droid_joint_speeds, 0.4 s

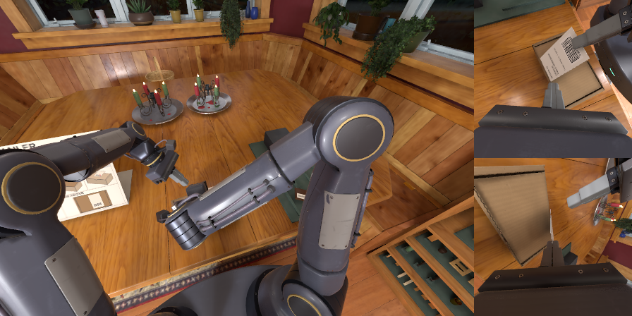R joints -29 28 35 125 -79 76 21, 373 -24 929, 70 -22 -68, 70 6 71, 0. L joints -30 35 -25 88 26 74 -116, 455 45 916, -22 -48 -85, -91 42 0, 0. Torso joints 406. Base. Head -17 46. Camera 50 -23 1420, 66 -20 -72, -29 -96 0

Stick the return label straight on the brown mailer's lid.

[-0.05, 0.15, 0.04, 0.18, -0.07, 0.04, 0.34, 1.00, 0.00, 0.00, 0.00, 0.01, 0.00, -0.01, 0.00, 1.00, 0.000, 0.000, 0.000, 0.000, 0.00, 0.00]
